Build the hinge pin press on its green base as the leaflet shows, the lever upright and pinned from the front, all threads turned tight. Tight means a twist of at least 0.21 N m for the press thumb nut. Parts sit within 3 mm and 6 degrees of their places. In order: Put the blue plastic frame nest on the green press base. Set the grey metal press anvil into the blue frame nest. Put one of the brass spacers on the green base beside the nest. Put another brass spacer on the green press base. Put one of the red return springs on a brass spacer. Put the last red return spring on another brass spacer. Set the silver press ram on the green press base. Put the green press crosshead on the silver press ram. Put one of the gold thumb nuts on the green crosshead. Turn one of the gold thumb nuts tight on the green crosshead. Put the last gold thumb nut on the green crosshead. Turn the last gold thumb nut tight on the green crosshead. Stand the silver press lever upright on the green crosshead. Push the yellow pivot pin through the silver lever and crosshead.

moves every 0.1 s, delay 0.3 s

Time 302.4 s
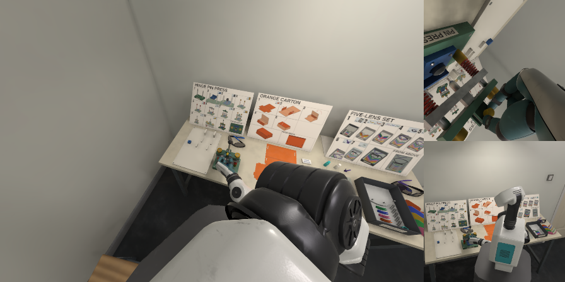C551 R523656356527500596407526526002t516535624i517558626m507545563r490543556l478541551e587614260 E459551

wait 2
Rt502515495i502485494
Rt501507498i501493498
Rt500499500i500501500
Rt500497500i500502500
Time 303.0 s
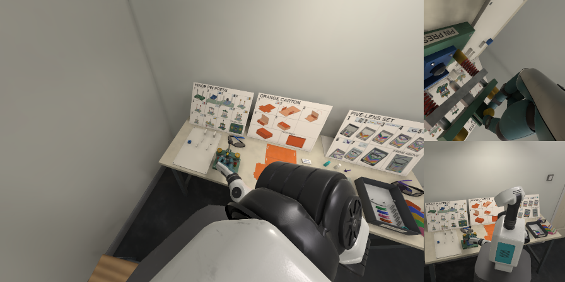C551 R524656356527500596407526526002t516535624i517558626m507545563r490543556l478541551e588614260 E459551

Rt500496500i500504500
R498499500t500494500i499506500m500500502r500499502l500499502
Rt499495500i498505500m500499506r500498506l501498505
Rt499497500r500499504l500499504
